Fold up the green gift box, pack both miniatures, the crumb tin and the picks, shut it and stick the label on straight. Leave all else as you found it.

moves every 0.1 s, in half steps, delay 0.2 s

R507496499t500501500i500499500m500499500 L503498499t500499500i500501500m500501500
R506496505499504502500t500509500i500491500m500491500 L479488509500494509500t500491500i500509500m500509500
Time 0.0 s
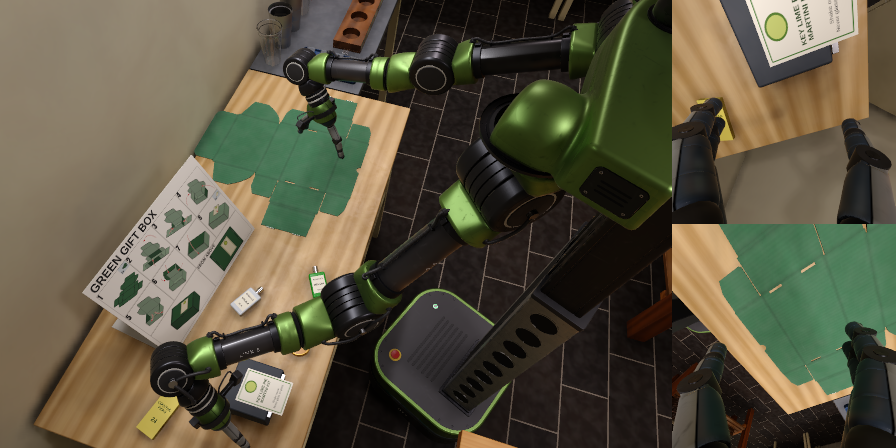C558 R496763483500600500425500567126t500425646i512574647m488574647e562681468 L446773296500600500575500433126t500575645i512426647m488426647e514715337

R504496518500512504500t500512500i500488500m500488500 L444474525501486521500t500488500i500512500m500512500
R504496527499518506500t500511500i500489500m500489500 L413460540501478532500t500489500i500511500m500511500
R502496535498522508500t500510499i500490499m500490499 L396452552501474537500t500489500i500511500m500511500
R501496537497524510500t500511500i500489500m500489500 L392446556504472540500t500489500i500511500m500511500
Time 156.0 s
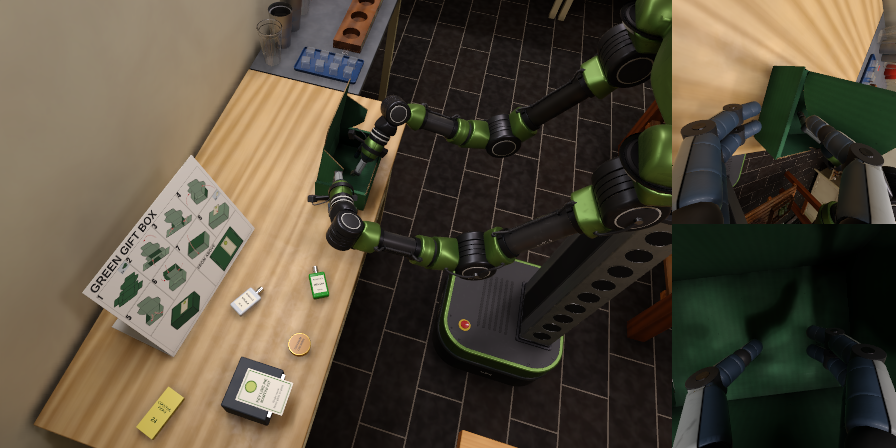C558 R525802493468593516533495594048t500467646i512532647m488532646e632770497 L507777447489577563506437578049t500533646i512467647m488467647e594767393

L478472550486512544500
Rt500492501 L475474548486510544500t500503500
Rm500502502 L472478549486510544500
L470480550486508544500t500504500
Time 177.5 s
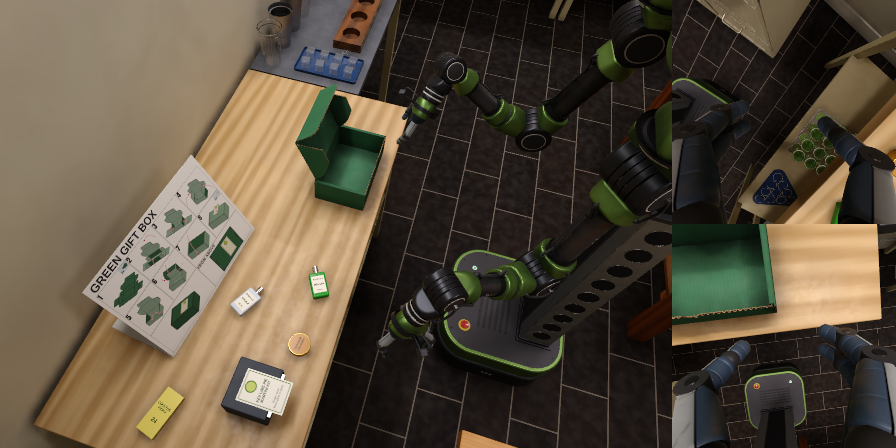C558 R560775507468593517534494594075t500453645i512545647m488546647e656767501 L549786338505598480403500478075t500547645i512455646m488455647e634770383

L495500506498500499500 B542481499
R497502505 L497500505 B548478499
B553476498
B556475498
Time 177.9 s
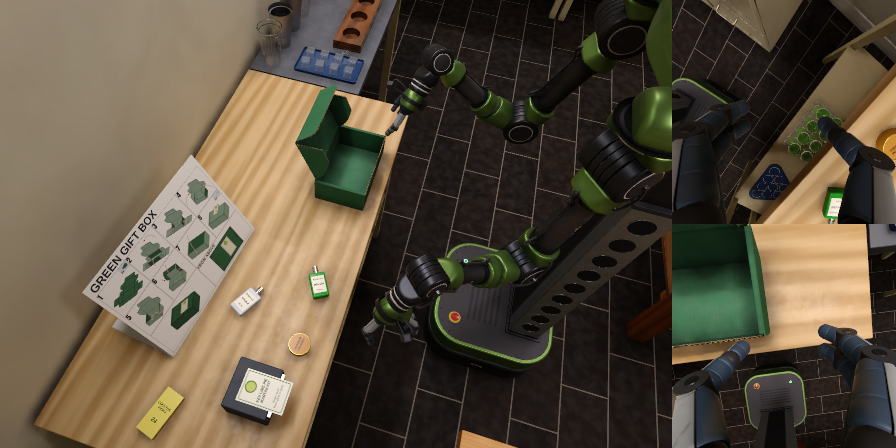C558 R550775517468593518534494594075t500453645i512545647m488546647e645767511 L538786348505598480402500478075t500547645i512455646m488455647e624770393

B556474499
B555475499
B552476499
B547479498
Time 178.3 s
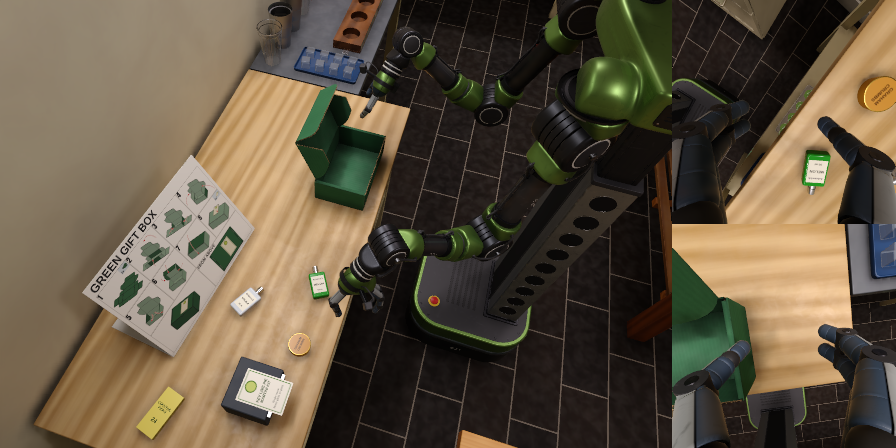C558 R530775535468593517534494594075t500453645i512545647m488546647e626767528 L518786366505598479402500478075t500547645i512455646m488455647e604770411

B539482499
B531486499
B521490499
B511495500
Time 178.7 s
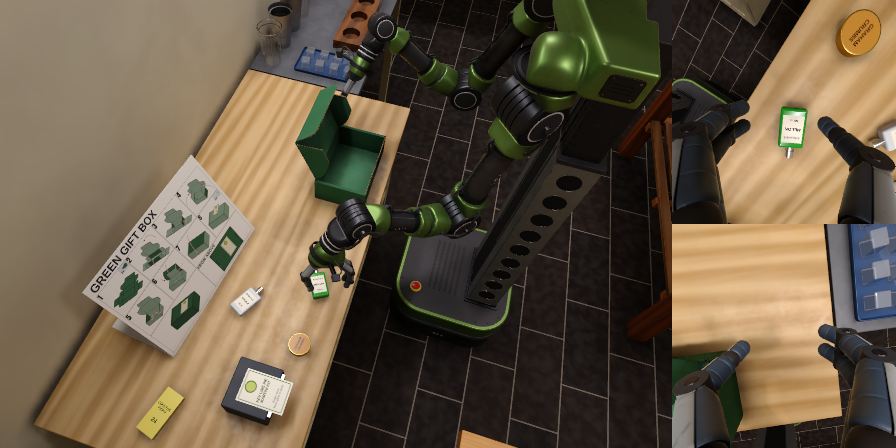C558 R514775551469593517534494594075t500453645i512545647m488546647e610767543 L501786383505598479402501479075t500547645i512455646m488455647e588770426

hold
hold
hold
hold
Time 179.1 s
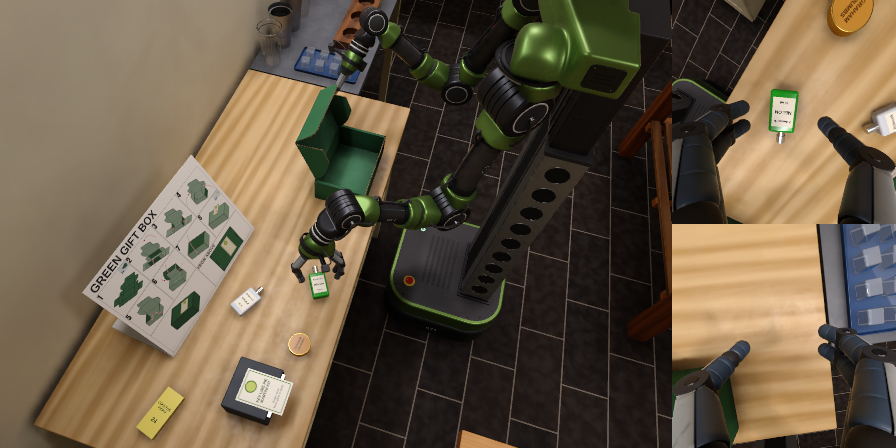C558 R510775555469593517534494594075t500453645i512545647m488546647e606767548 L496786387505598479402500479075t500547645i512455646m488455647e583770431

hold
hold
hold
hold
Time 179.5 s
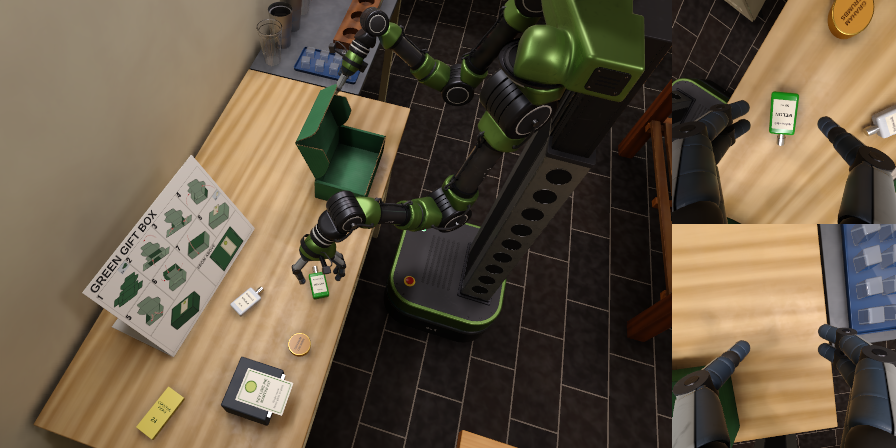C558 R510775555469593518535494594075t500453645i512545647m488546647e605767548 L497786386505598480402500479075t500547645i512455646m488455647e583770430

hold
hold
hold
L502498501502500501500t500499500i500501500m500501500
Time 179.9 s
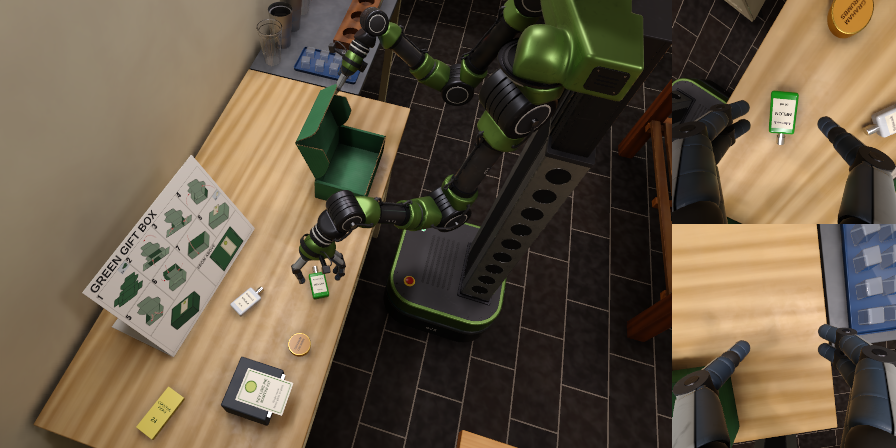C558 R510775555468593518535494594075t500453645i512545647m488546647e606767548 L497786386505598480402500479075t500547645i512455646m488455647e583770430

L504498502512500504500t500497500i500503500m500502500
L504500500520500506500t500493500i500505500m500505500
L504500500520500506500t500499500i500501500m500501500
hold
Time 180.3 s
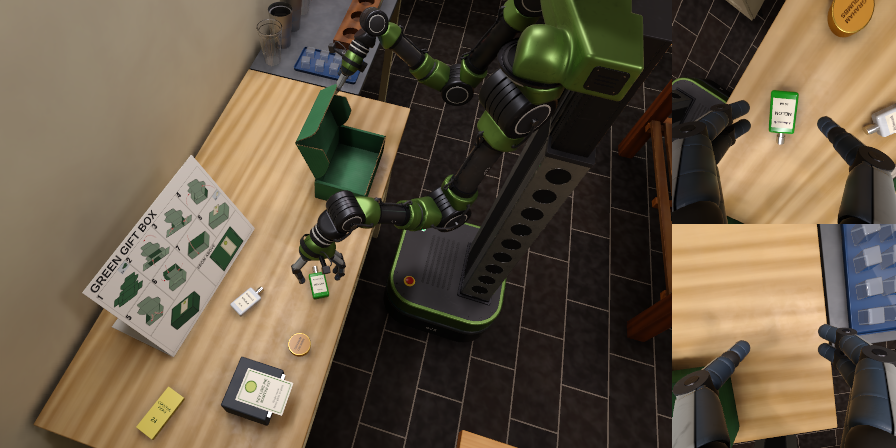C558 R510775555469593518535494594075t500453645i512545647m488546647e605767548 L497786387504598481402500479074t500546645i512455646m488455647e583770430

hold
hold
hold
L499534502i500501500
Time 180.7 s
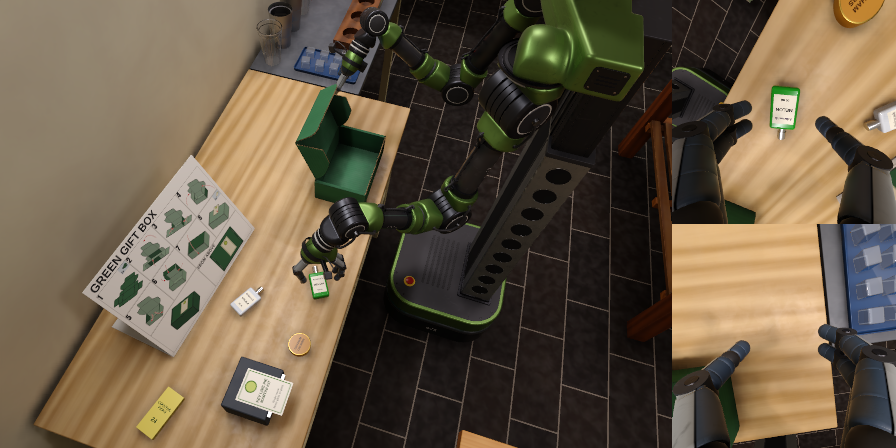C558 R510775555468593518535494594075t500453645i512545647m488546647e606767548 L497786387502599489402500479071t500544646i512457646m488457647e583770429

L496566503500502500500t500495500i500504500m500504500
L496582503t500497500i500502500m500502500
L497574501t500494500i500505500m500505500
L500556500t500501500i500500501m500501500
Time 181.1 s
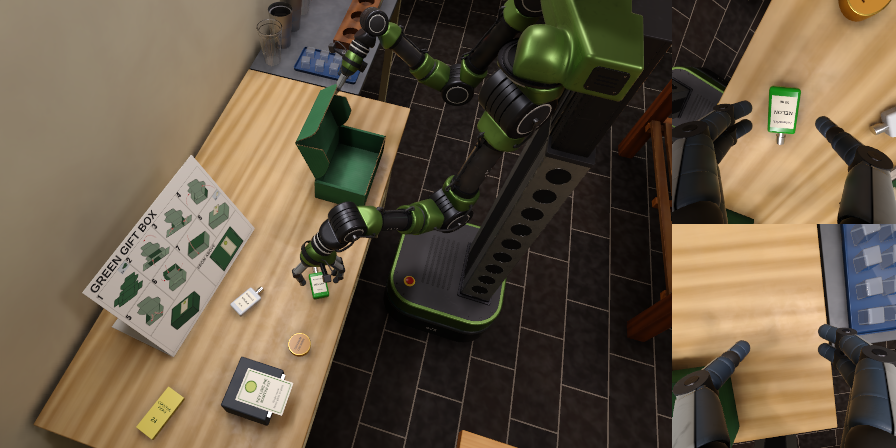C558 R510775555468593518535494594075t500453645i512545647m488546647e606767548 L496793387502599490402500479068t500543646i512458646m488458647e584770430

L502540501t500501500
L504524502i500499500m500499500
hold
hold
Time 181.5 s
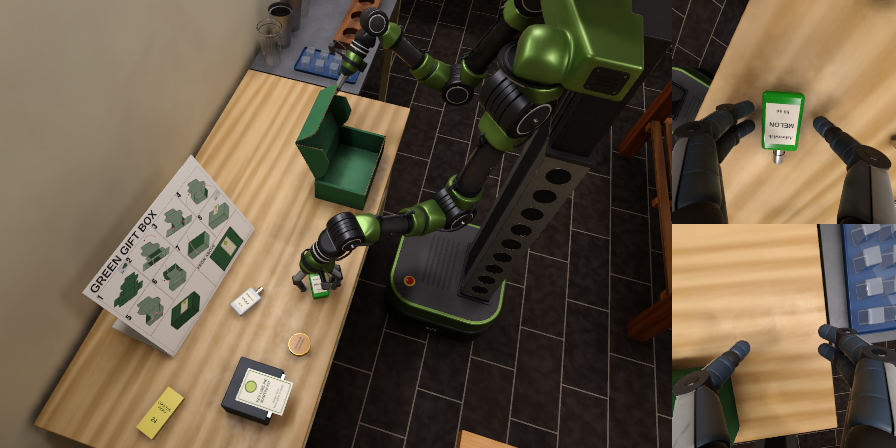C558 R510775555468593518535494594075t500453645i512545647m488546647e605767548 L496802387502599490402500479065t500542646i512459647m488460647e587771431

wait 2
Lt500495500i500505500m500505500
hold
Lt500495500i500505500m500505500
Lt500495500i500505500m500505500
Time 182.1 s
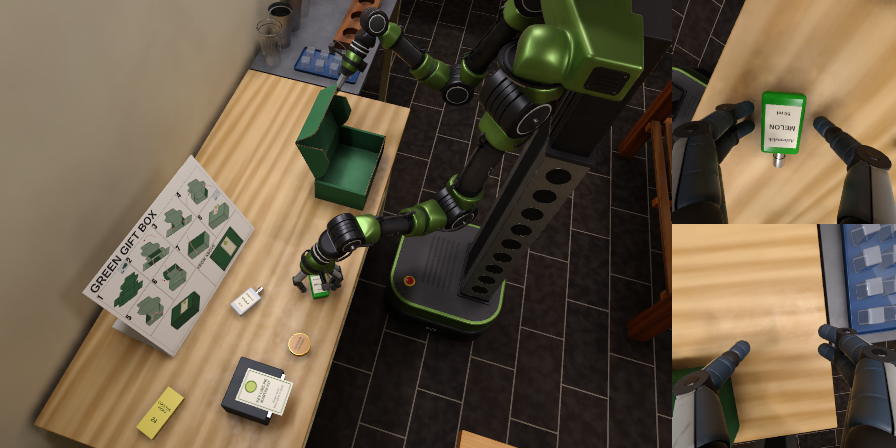C558 R510775555468593518535494594075t500453645i512545647m488546647e605767548 L496803387502599490402500480064t500541646i512460647m488460647e587771432

Lt500495500i500505500m500505500
Lt500495500i500505500m500505500
Lt500495500i500505500m500505500
Lt500495500i500505500m500505500
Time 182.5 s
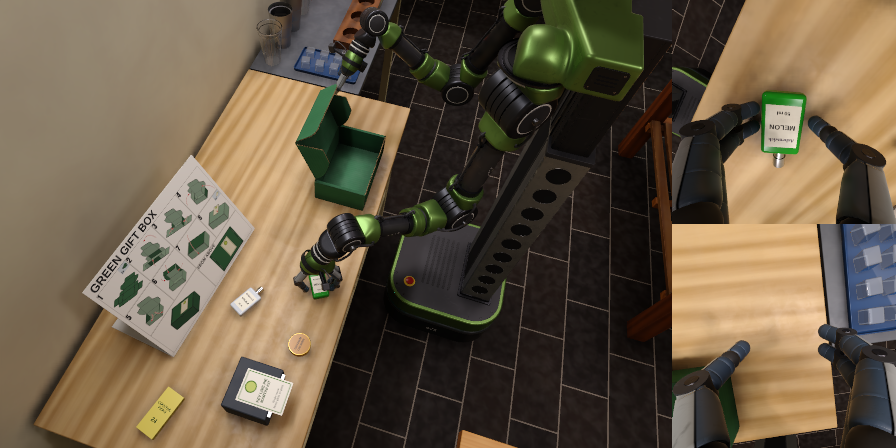C558 R510775555468593518535494594075t500453645i512545647m488546647e605767548 L496803387502599490402500480052t500535646i512466647m488466647e588771432

Lt500495500i500505500m500505500
Lt500499500i500501500m500501500
Lt500493498i500505499m500505499
Lt500487497i500509498m500509498
Lt500484495i500512497m500512497
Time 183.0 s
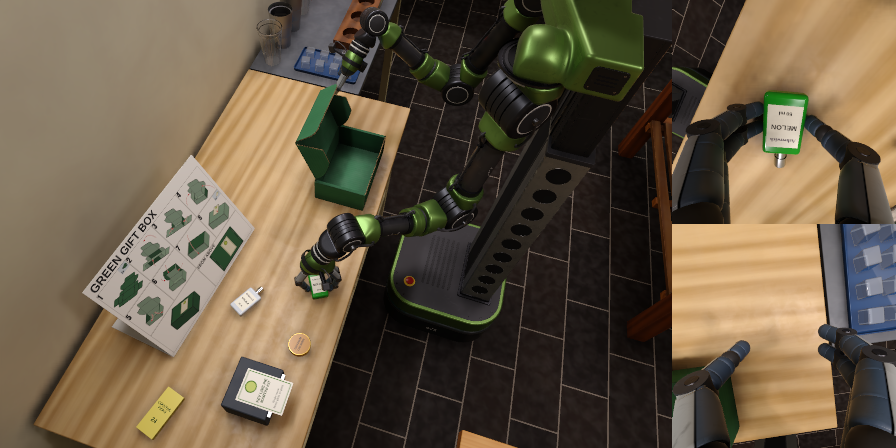C558 R510775555468593518535494594075t500453645i512545647m488546647e605767548 L496803387502599490402500480043t500531646i512470647m488470647e588771432

Lm500512497
Lt500485496i500514497m500514497
hold
hold
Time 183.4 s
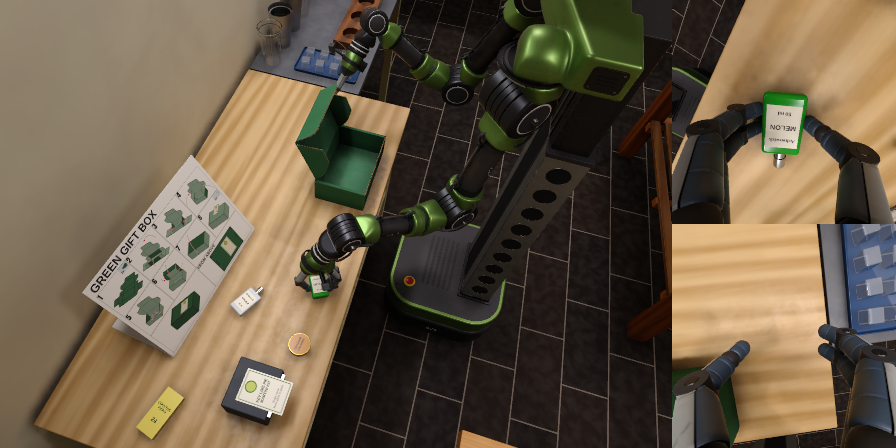C558 R510775555468593518535494594075t500453645i512545647m488546647e605767548 L496803387502599490402500480041t500528645i512471647m488471647e587771432

L503468499
L500438500
L496416500499506497500
L491416504498512495500
L483438511498524490500
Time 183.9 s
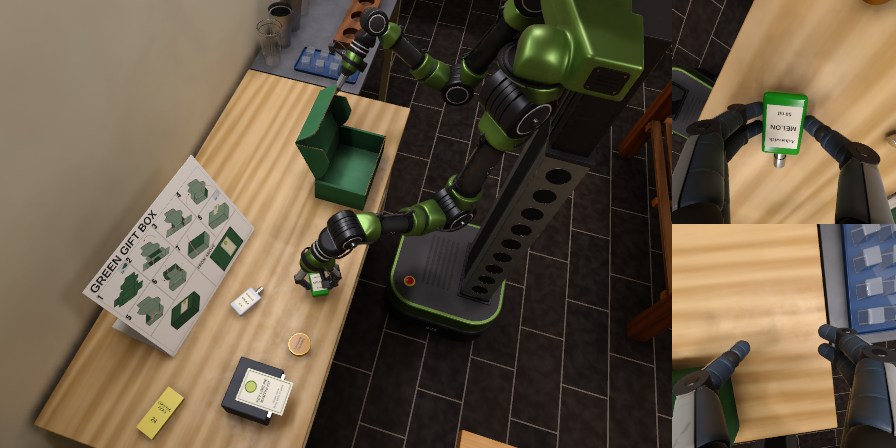C558 R510775555468593518535494594075t500453645i512545647m488546647e605767548 L496798387502599489402500480041t500529645i512471647m488471647e587771431

L479462518500536487500
L485476533505544487500
L496474550510548489500
L515464571514548494500
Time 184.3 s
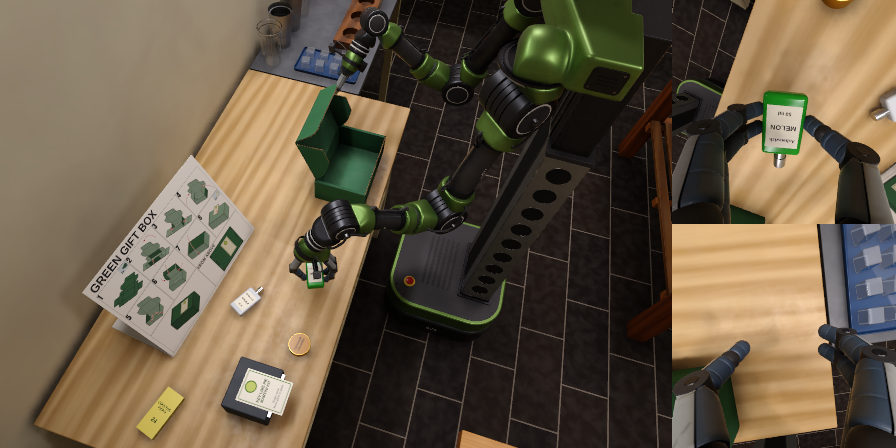C558 R510775555468593518535494594075t500453645i512545647m488546647e606767548 L493788389506599488400505493041t500529645i512471647m488471647e580769428

L535454588519546499500
L553448602522542500500
L564444610523538503500
L570446616521534502500
